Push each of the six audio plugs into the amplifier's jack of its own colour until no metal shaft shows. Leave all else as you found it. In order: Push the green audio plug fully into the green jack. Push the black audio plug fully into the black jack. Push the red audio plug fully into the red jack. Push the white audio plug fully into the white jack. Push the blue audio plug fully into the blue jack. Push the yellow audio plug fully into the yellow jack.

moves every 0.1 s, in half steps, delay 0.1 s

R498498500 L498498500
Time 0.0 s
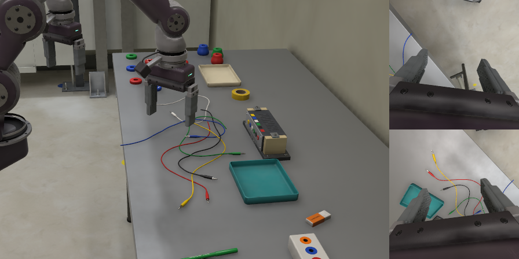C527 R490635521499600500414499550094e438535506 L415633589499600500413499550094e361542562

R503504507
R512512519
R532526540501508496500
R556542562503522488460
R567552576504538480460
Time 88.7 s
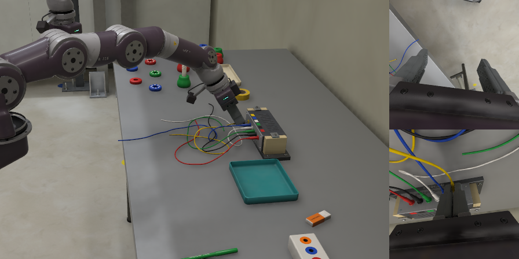C527 R539673597550586509482500598006e461601548 L416633589499600500413499550094e361542562

R508494500503500488500
R510494500503500478500
R508494502502500482500
R508494502
R510496502502498498500
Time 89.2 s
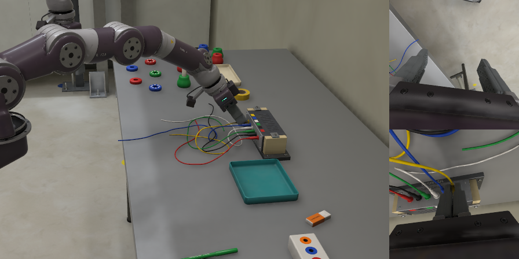C527 R540673597559580510482501598006e459600548 L415633589499600500413499550094e361542562

R512496503
R514496503
R516496503
R512496501501500494500
R514496501
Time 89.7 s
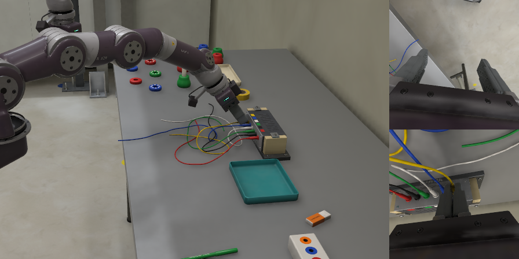C527 R542673597558581510482501598006e460602548 L415633589499600500413499550094e361542562

R516496501
R518496504
R522496503
R524496503
R502500500500500500500
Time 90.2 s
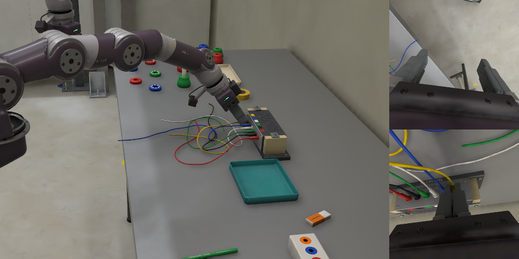C527 R542673597558581510482501598007e460604548 L415633589499600500413500550094e361542562

hold
R500502498
hold
hold
hold
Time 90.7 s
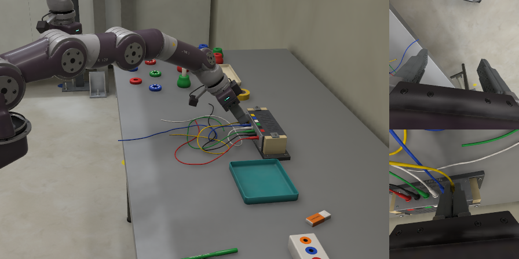C527 R542673597557581509482501598006e460602548 L416633589499600500413499550094e361542562

R498498500
hold
hold
hold
R496496499
hold
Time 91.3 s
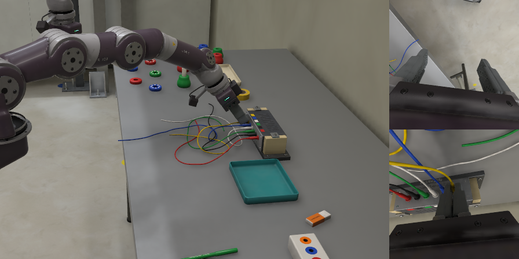C527 R542673597558581509482501598006e460602548 L416633589499600500413499550094e361542562

hold
hold
R496496499500500500510
R496496499500500500504
hold
hold
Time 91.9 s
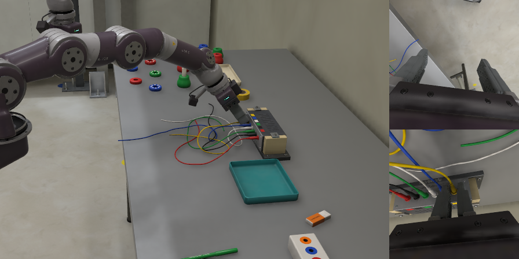C527 R542673598557581509482501598010e460601548 L416633589499600500413499550094e361542562

hold
R495490497
R491478496500500500540
R481456492498500508540
R471438483497500516540
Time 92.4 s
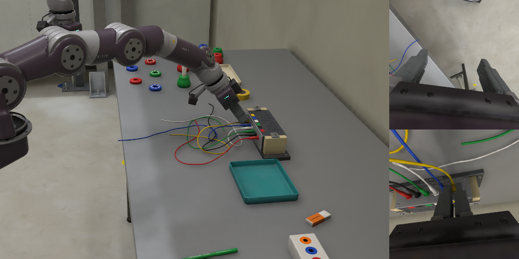C527 R541670597557582509482501598028e460596548 L416633589499600500413499550094e361542562

R462432469497500524540
R454438457495500530540
R452448450496500528512
R453454445496500526500
R461466454496500518500
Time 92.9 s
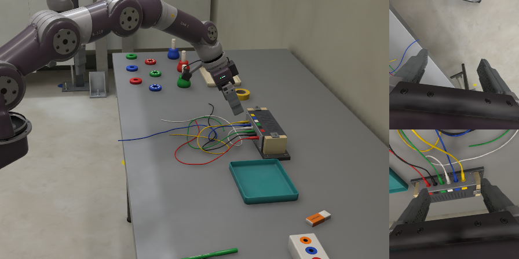C527 R531655587538592507482500598094e458575541 L416633589499600500413499550094e361542562

R472476467498500510500
R483486482
hold
hold
hold
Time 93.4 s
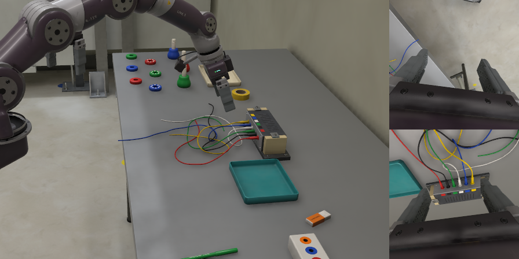C527 R526651582532594506482500598094e457569539 L416633589499600500413499550094e361542562

hold
hold
hold
hold
hold
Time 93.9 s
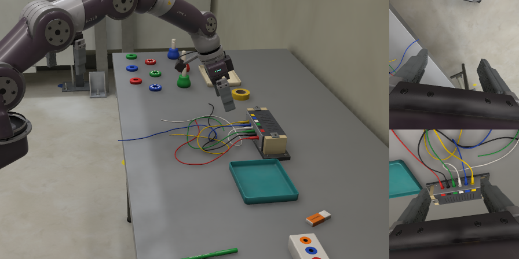C527 R526651582532594506482500598094e457569539 L416633589499600500413499550094e361542562

hold
hold
hold
hold
hold
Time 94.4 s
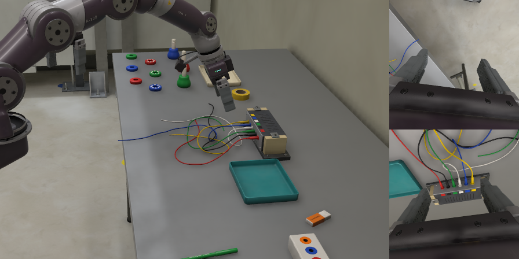C527 R526651582532594506482500598094e457569539 L416633589499600500413499550094e361542562

done
